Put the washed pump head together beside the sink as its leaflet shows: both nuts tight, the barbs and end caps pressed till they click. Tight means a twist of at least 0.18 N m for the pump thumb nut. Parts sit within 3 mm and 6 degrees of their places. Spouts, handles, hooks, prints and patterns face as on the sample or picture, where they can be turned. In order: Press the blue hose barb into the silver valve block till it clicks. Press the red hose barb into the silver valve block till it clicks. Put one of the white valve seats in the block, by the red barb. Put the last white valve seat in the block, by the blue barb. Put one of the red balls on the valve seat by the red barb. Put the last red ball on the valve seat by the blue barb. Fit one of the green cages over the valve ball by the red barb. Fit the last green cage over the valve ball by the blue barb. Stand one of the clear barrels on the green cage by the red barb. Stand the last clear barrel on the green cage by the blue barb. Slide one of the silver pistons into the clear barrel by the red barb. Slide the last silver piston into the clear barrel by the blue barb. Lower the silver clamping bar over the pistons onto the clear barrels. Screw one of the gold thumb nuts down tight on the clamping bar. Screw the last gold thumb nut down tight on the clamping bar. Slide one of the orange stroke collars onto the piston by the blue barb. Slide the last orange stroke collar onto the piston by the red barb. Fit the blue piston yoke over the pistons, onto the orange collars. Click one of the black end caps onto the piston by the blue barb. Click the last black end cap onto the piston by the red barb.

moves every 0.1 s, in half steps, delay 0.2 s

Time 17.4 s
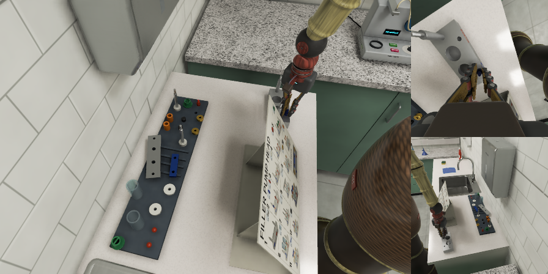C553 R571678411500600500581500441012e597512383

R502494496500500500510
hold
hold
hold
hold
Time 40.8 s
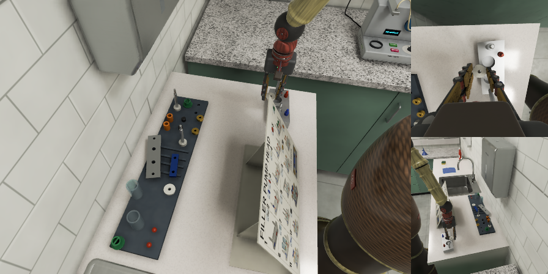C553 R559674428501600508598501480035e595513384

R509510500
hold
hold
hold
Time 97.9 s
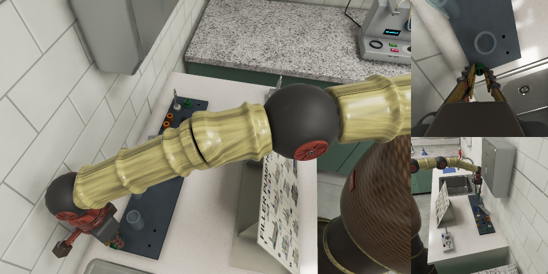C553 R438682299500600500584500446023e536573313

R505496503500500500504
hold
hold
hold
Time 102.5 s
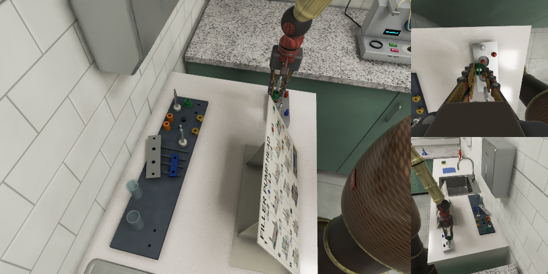C553 R563670427501600508598500480023e597510382

R504510500
hold
R501496498
hold
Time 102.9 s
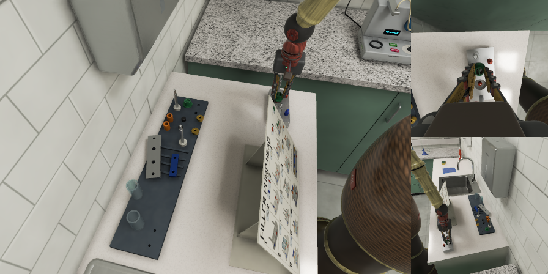C553 R566675429502600509598500480023e597513385

hold
hold
hold
R498498495
R497498492
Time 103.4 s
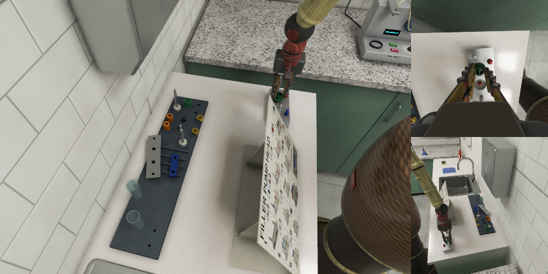C553 R566675429502600509598500480023e598513385

hold
hold
hold
hold
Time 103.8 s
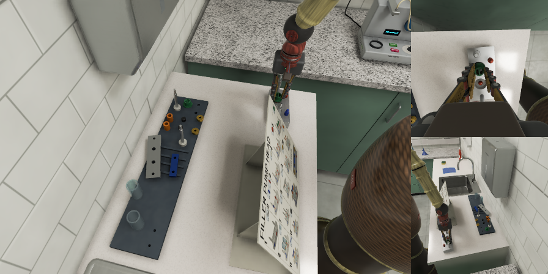C553 R565675429502600509598500480023e597514385

R502500501
R502502501
R501502498503500499500
R500500496
R499498493
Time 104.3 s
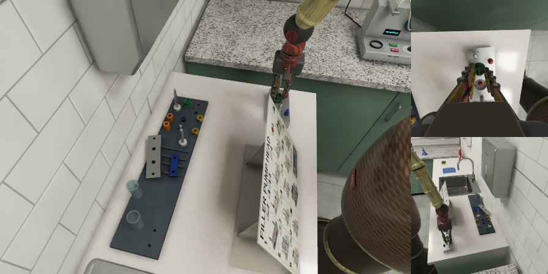C553 R565676429502600509598500480023e597514385

R499498493
R500498496497500501500
R502500496
R503504499493500501500
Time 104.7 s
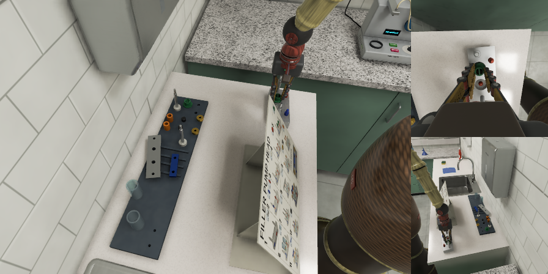C553 R565676429503599511598500480023e596514385

R503504499492500503500
R502506501490500502500
R503506499492500503500
R503506499494500504500
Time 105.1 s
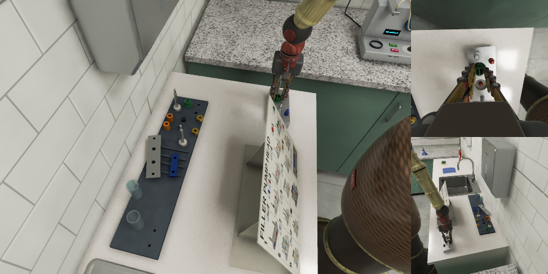C553 R565677429502600505598499480023e597515387

R503502499495500502500
R501500498497500501500
R501498498
hold
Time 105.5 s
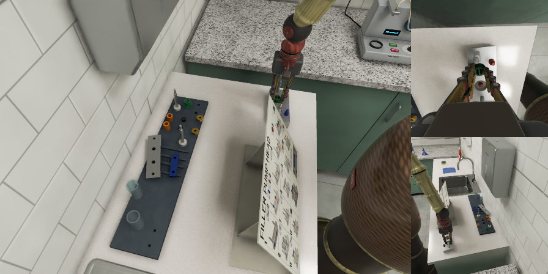C553 R565679429501600500598499480023e597517390

hold
hold
R501496498500500500510
R501496498500500500509
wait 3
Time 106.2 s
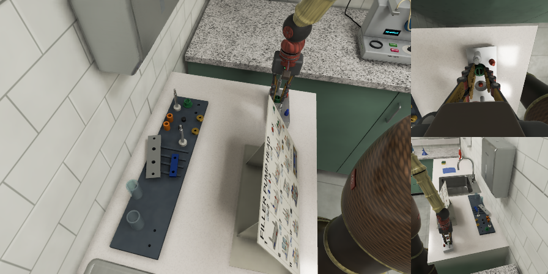C553 R565679430501600500598500480023e597517390

hold
hold
hold
hold
hold
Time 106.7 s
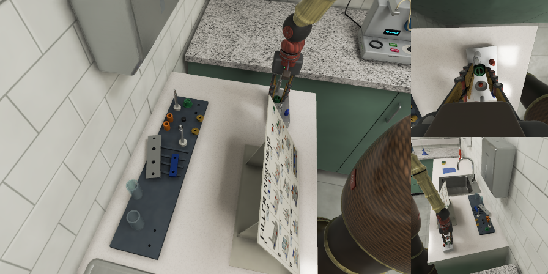C553 R565679430501600500598500480032e597517390

R502482496
R497470496499502502500
R475462496496508503500
R453468495492514503504
R434476498491524504500
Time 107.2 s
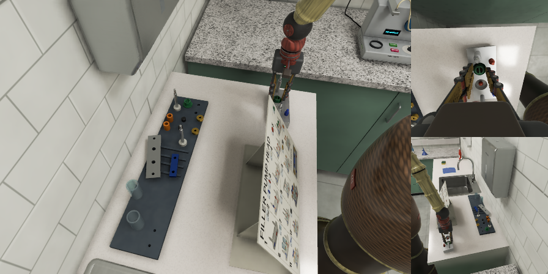C553 R565676430500600500598500479032e598515389

R427486499491530504500
R426492496491536504500
R427494495492536507500
R427492495494536508500
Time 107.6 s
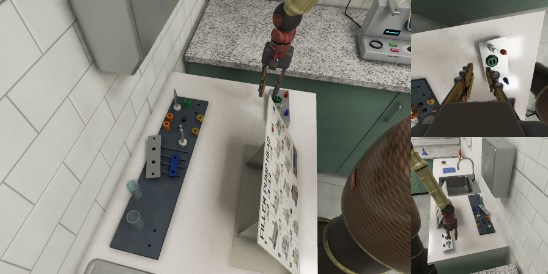C553 R551672429497600494593500462034e593517389

R428492497494536508500
R423494497496536507500
R423496497498538504500
R421496496499538502500
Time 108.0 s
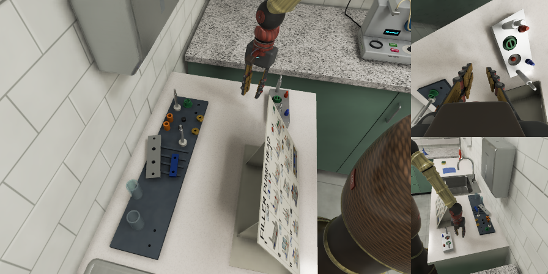C553 R538671429492599491582501443036e589519389

R420494498500538500500
R421498496502538501500
R420496498501538503500
R424496495501538503500
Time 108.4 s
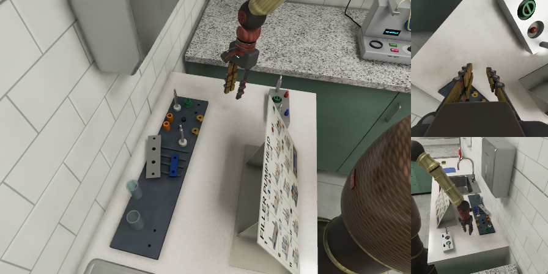C553 R520671429489599493561501421036e580524387

R423496497501538503500
R423496497502538501500
R420498498501538503500
R423498497501538503500
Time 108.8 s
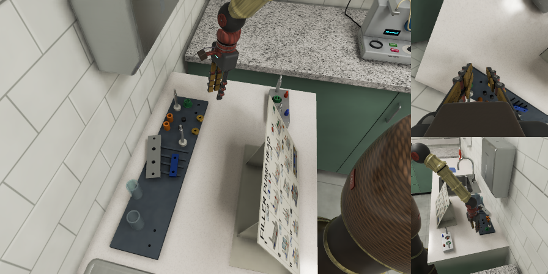C553 R506671428487599496541502409036e574528385

R426502496499538502500
R432504497500530500500
R439508496500522500500
R459512497
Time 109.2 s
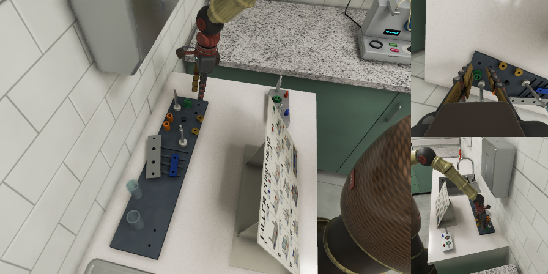C553 R490672428486599500516502401036e567534383

R479512496
R496506498502500501500
hold
R503494499
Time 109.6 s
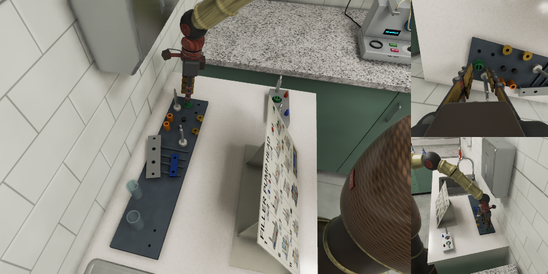C553 R480675428486599501506502400036e561542382

hold
hold
R500506500498504495500
R500514500497506492500
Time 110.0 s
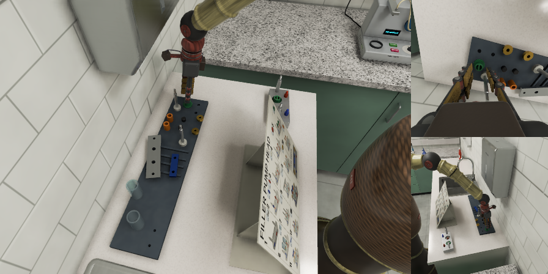C553 R480675428486599501506502400036e561542382

R500524500498508490500
R501526498497506492500
R502520496498504495500
R503512499
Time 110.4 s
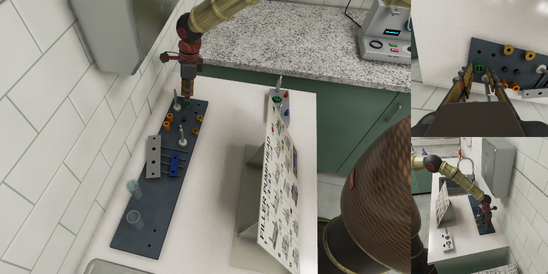C553 R480678428491600501503501400036e559546383

hold
R504500497
R502496496
R502496496500500500480
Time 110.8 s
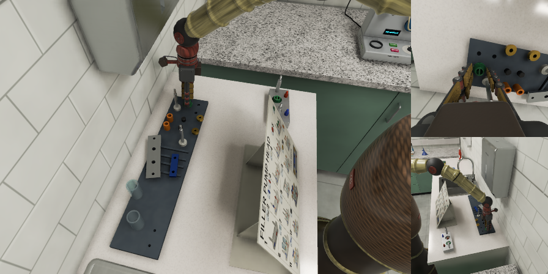C553 R480682428493600500501500400036e558550383

hold
hold
hold
hold
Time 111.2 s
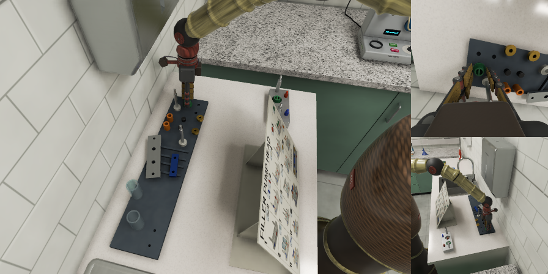C553 R480682428493600500501500400035e558550383

hold
hold
hold
hold
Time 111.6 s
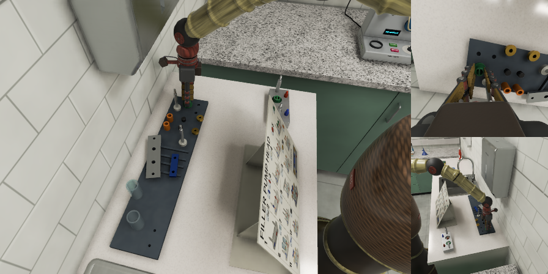C553 R480682428493600500501500400023e558550383

R503496499500500500504
hold
hold
R502496496
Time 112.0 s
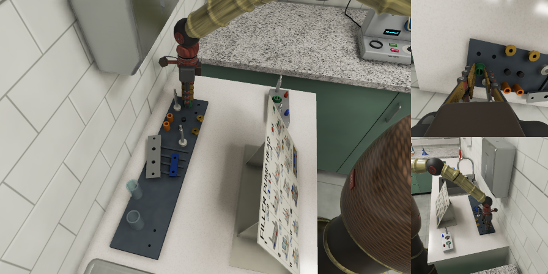C553 R480682428493600500501500400023e558550383

hold
hold
hold
R505484498
R513472497501498503500
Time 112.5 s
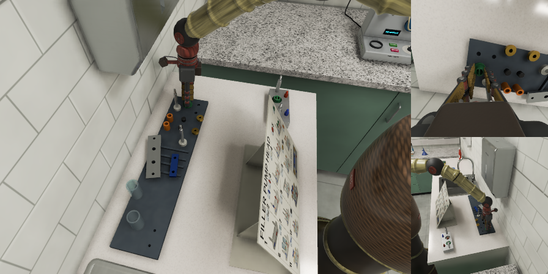C553 R480682428493600500501500400023e558550383

R534464495501488503500
R556468490501478503500
R568478489500470500500
R568484489500464500500
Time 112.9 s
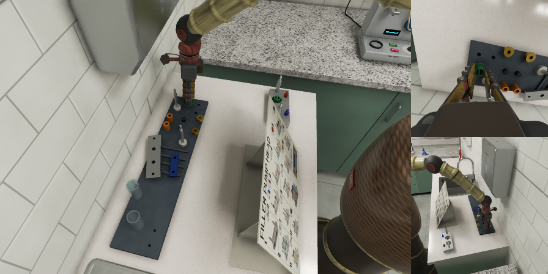C553 R484677428492600500506500400023e562542383

R568488489499462497500
R568488489501460498500
R568490489501460498500
R570490490501460498500
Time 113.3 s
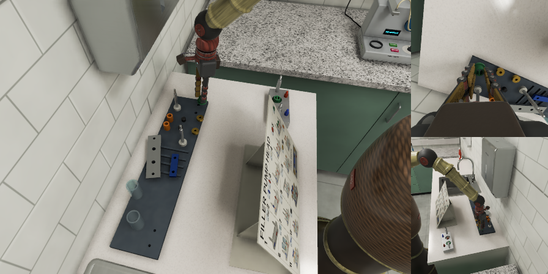C553 R496675426492600498527501404023e567535383

R571490489499462497500
R571490489498462499500
R569490488498462499500
R570490490500462500500
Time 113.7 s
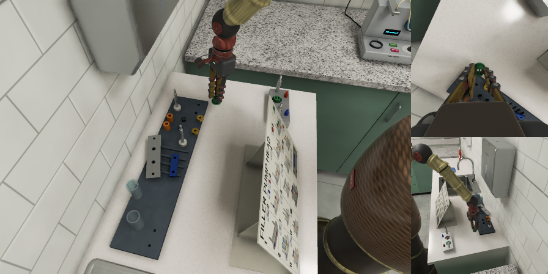C553 R510673425493600497552501415023e573528384

R568490489501462498500
R571492489501460498500
R569492488498460499500
R569492488498462499500
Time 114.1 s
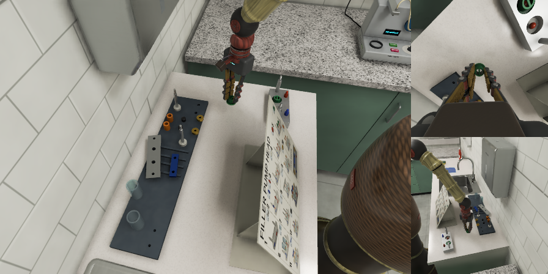C553 R523672423494600495573501431023e580522384

R571492488496462500500
R571494489494462499500
R571494488493462501500
R569496488493460501500
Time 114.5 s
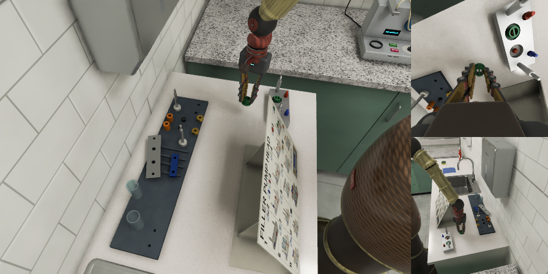C553 R539671421496600492590500457023e588517385

R569496488493460501500
R567498487493462501500
R564504488495470502500
R559510489496476503500
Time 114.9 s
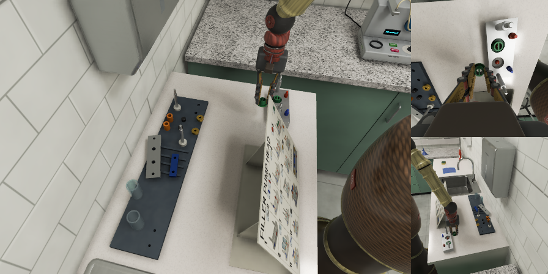C553 R551671420498599487598499480023e593515386

R541512494497486501500
R522514496
R509508496
R502502496
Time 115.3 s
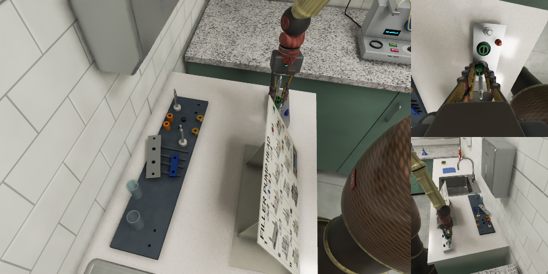C553 R563673418499599483600500497023e597514389

hold
hold
hold
R504498497504500500500
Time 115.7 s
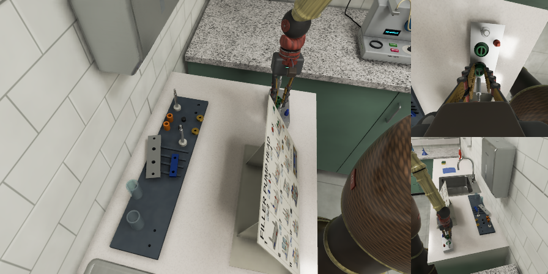C553 R563675418500599483600500497023e597515389

R504502493510500498500
R503504490512500499500
R502502492
R503500499
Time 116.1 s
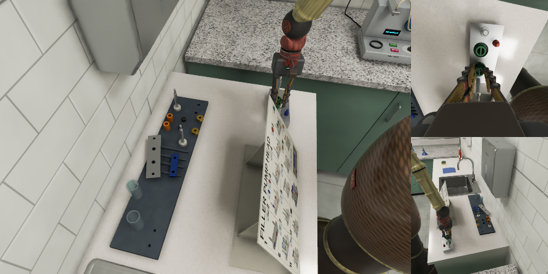C553 R564675418500599486600500497023e597515388

R503498504
R503500504502500501500
hold
R502500496504500500500
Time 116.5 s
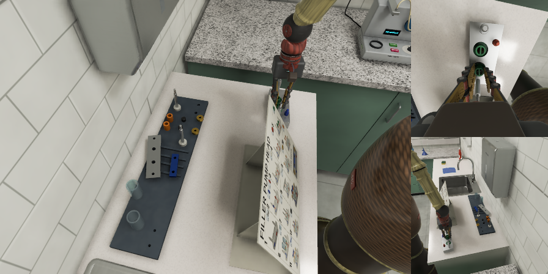C553 R564676418500599489600500497023e597515388

R500502496507500499500
R501504494510500498500
R501506494510500498500
R501504494509500500500
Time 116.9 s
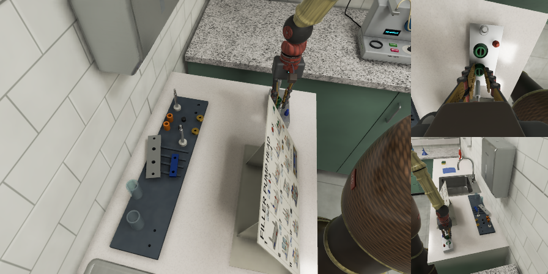C553 R564677418500600492600500497023e596515387

R501504494509500500500
R502502496
R503502495
hold
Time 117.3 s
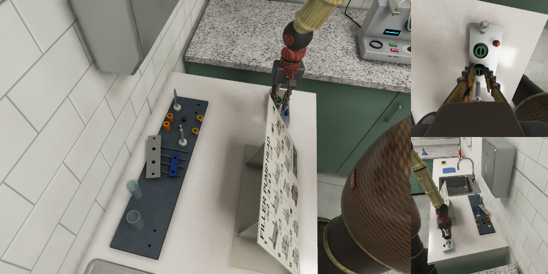C553 R564678417500600498600500497023e595515385

hold
hold
R502496496502500501510
R502496496502500501509
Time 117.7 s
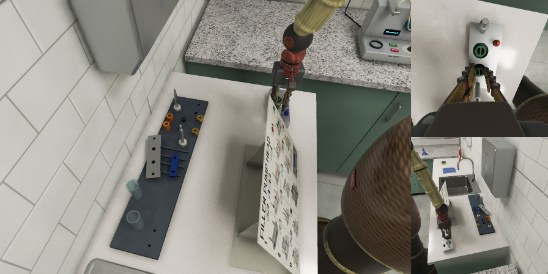C553 R564679417501600499600499497023e594515385

hold
hold
hold
hold
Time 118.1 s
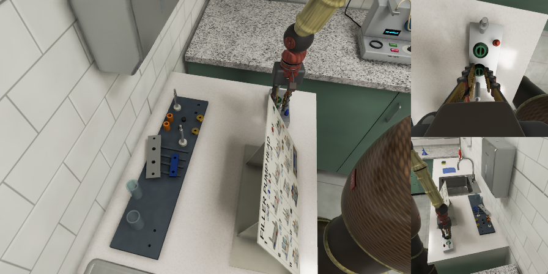C553 R564679417500600500600500497023e595515384

hold
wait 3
R501482498
R496464498500500500515
R472442497
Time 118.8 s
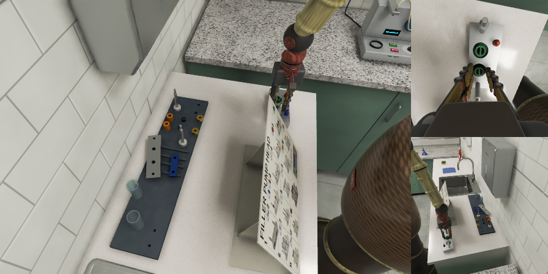C553 R564679417500600499600500497032e595515384

R445432495
R418430486
R405436475500502500500
R400448459
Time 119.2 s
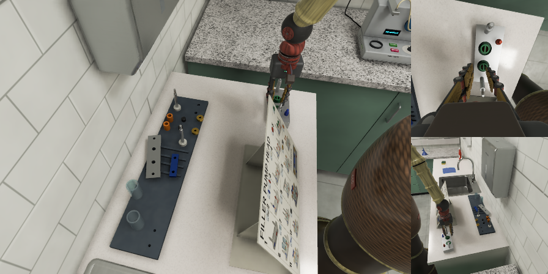C553 R559670417500600500600500497037e595509380

R403458444
R406470428500502500500
R410478421
R412486416499502502500
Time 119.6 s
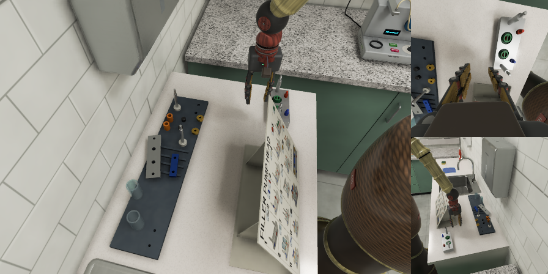C553 R539659409501600500600499496047e589506371

R415492415
R417496411499502502500
R420498410
R420500410499502502500
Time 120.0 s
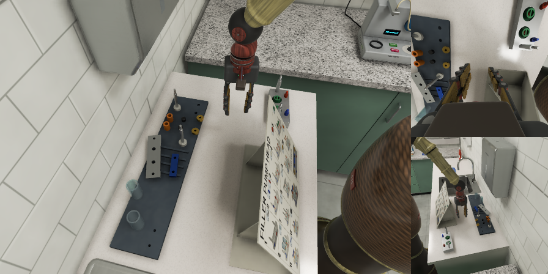C553 R519656391501600500600499495047e579507359

R420500410
R422500410
R422500410
R424502410499502502500
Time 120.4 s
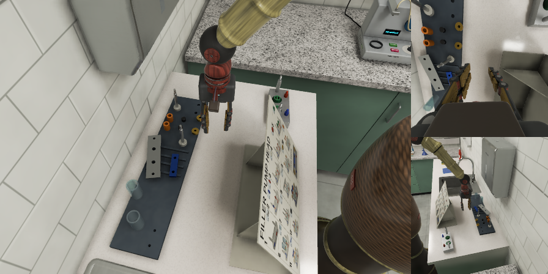C553 R504657375501600501600499493047e572510352

R422502410
R424502410
R424502410499502502500
R424502410
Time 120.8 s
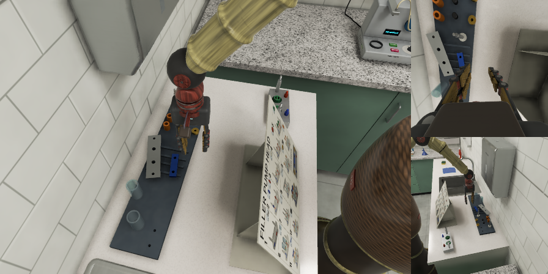C553 R488658356501600501600499493047e563516342

R424504410
R424502410
R426504411497502501500
R428504412
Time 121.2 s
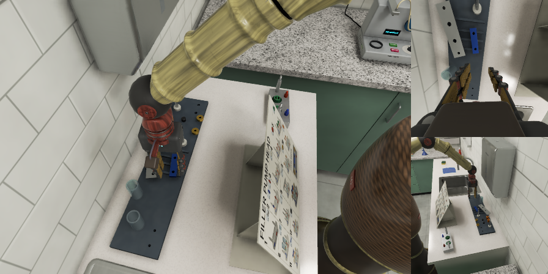C553 R470659335501600501600499492047e553526330

R431508418
R443510431
R455512446
R474512467
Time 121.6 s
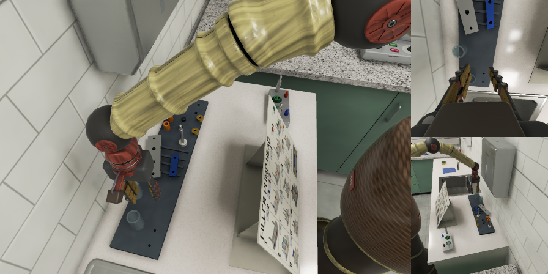C553 R457661319501600501600499491047e547536324

R488512485
R498508495
Re488514496
R502494501
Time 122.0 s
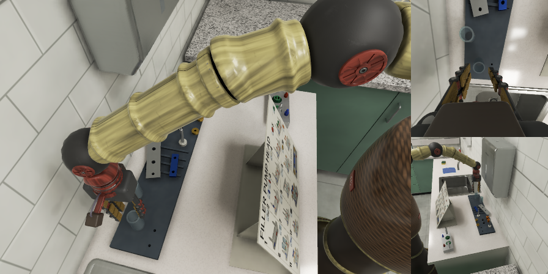C553 R450664311501600500600499491047e543544319

hold
hold
hold
hold
R506496505
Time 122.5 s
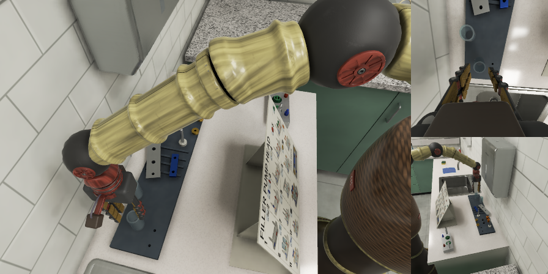C553 R449665311501600500600499491047e542544319

hold
hold
hold
R505506503
R504518504
